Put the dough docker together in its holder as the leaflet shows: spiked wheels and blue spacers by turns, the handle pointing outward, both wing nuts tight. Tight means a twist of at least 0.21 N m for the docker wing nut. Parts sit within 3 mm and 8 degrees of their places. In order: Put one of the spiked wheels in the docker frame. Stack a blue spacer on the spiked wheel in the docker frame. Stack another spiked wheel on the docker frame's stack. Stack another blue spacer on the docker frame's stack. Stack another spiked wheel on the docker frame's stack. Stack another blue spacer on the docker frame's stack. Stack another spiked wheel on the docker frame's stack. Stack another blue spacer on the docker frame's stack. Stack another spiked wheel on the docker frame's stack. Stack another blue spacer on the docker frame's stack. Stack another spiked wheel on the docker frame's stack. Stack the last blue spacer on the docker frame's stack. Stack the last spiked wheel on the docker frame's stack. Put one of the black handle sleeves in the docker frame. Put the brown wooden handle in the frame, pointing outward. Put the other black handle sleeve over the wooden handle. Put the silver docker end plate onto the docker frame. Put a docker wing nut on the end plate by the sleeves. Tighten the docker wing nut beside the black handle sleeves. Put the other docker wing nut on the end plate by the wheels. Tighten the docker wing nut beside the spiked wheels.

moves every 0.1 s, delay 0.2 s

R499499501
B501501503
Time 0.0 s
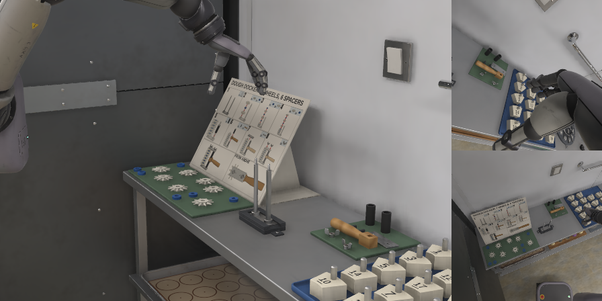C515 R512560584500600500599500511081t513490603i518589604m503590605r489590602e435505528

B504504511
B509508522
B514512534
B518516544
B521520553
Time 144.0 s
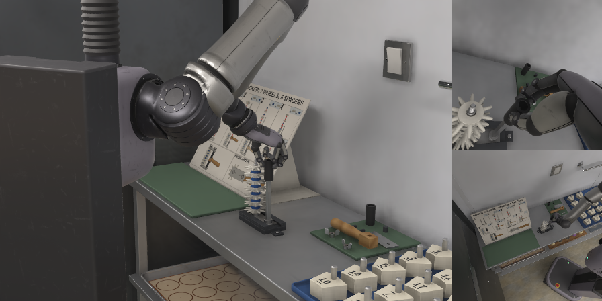C515 R531609625505594533600497491015t513525604i520552605m506553605r491536546e533517571

R499543499
R499530499
R499516499
hold
hold
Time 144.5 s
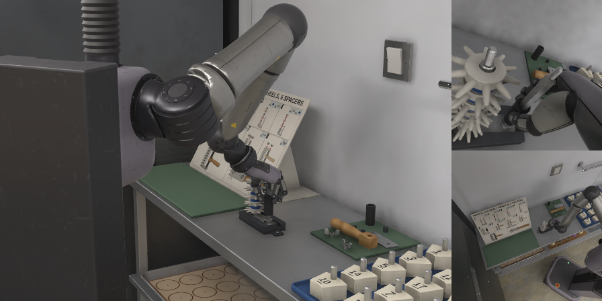C515 R531632625505594533600497491015t513525604i520552605m506553605r491536546e534530584

hold
hold
Rt500505499i500498499m500497499
R499498500t500499500i500499500m500499500
Rt500499500i500502500m500502500
R499496500t500498500i500503500m500503500
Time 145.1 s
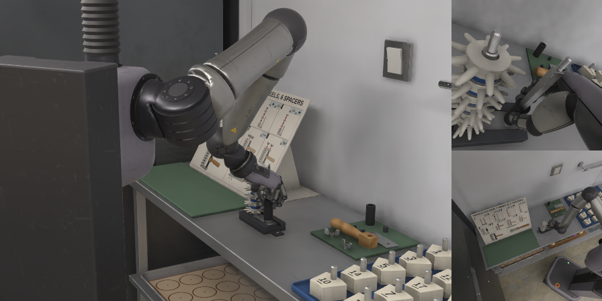C515 R531633625505594533600498492015t513525604i520552605m506553605r491536546e534532585

R499488498t500497500i500504500m500504500
R499479494t500492500i500509500m500508500r500499502
R502472483500505500500t500491500i500511500m500509500r500499504
R507470473500512501500r500500505
R518479471499528502500m500504500r501499505
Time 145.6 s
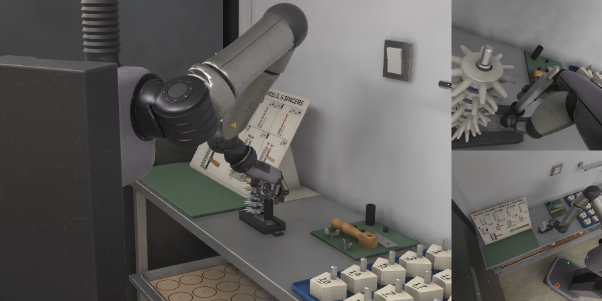C515 R531629624505594533600498491028t513519604i520559605m506560605r491536547e534529583

R528491474499543503500r501499504
R536501479499554504500t500499500r500499504
R540506482499558504500
R541507482500559504500
R541507482501559504500
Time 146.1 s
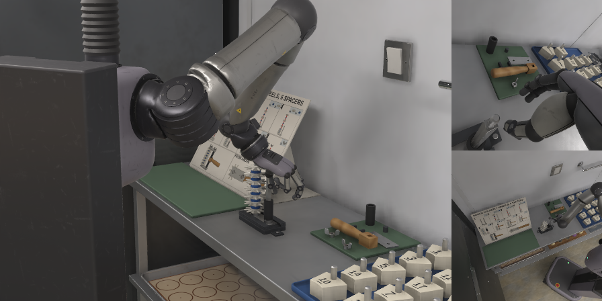C515 R541624614517595527583501445039t513514604i520566605m506565605r492534554e538525575

R542507481502559504500
R542507482503559504500
R543507482503560503500
R543507482504560502500
R543507482504559501500
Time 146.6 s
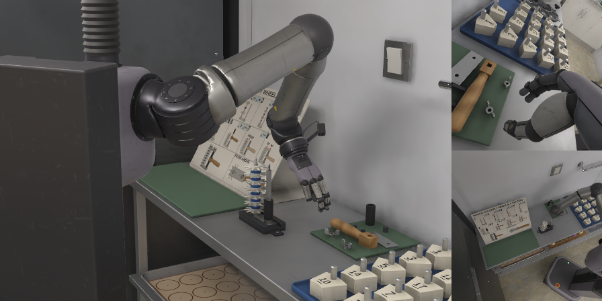C515 R559627606527596510514506401040t513513604i520566605m506565605r491534555e545533572

R542507482505559501500
R540507483505558500500
R537507484504555499500
R529512487503541499500
R521516491502526499500
